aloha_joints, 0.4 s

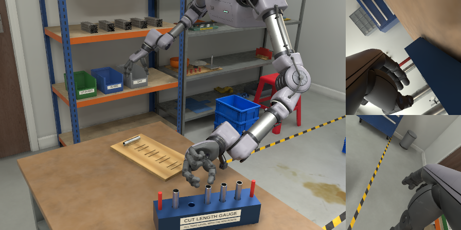R joints -45 59 116 13 -31 47, 323 -452 63, 0 0 -100, 100 0 0, 96, tips 15 -12 123, 26 105 124, 5 106 125, -16 106 122, -40 102 103. L joints -11 37 67 -92 -33 51, 442 646 108, 25 97 -5, -97 25 5, 19, tips 15 -29 125, 22 -63 125, 5 -63 125, -12 -43 56, -28 -40 52. Torso joints 471. Base. Camera 789 1317 631, -33 -85 -41, -94 35 2
[-0.194, 0.648, 1.166, -1.612, -0.579, 0.897, 0.20, 0.015, -0.029, 0.125, 0.022, -0.063, 0.125, 0.005, -0.063, 0.125, -0.012, -0.043, 0.056, -0.028, -0.040, 0.052, -0.786, 1.032, 2.025, 0.235, -0.538, 0.825, 1.00, 0.015, -0.012, 0.123, 0.026, 0.105, 0.124, 0.005, 0.106, 0.125, -0.016, 0.106, 0.122, -0.040, 0.102, 0.103, 0.471, 0.000, 0.000, 0.000]

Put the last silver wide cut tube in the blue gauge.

[-0.226, 0.521, 1.447, -1.199, -0.541, 0.344, 0.26, 0.015, -0.026, 0.124, 0.023, -0.067, 0.125, 0.005, -0.066, 0.125, -0.012, -0.040, 0.065, -0.027, -0.038, 0.059, -0.783, 1.029, 2.026, 0.238, -0.540, 0.819, 1.00, 0.015, -0.012, 0.123, 0.026, 0.105, 0.124, 0.005, 0.106, 0.125, -0.016, 0.106, 0.122, -0.040, 0.102, 0.103, 0.471, 0.000, 0.000, 0.000]
